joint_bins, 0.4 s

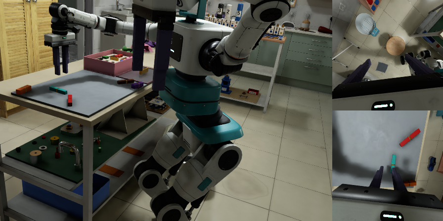R joints 86 48 -72 84 -95 105 -91, 519 -308 102, -1 0 -100, 80 60 -1, 32. L joints -13 132 22 74 129 -104 2, 406 472 324, 0 0 -100, 0 -100 0, 128. Torso joints 252. Base. Camera 629 1069 508, -39 -84 -38, -92 38 10

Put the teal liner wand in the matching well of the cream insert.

118 115 122 117 119 114 117 63 128 128 128 128 128 128 128 255 128 128 128 128
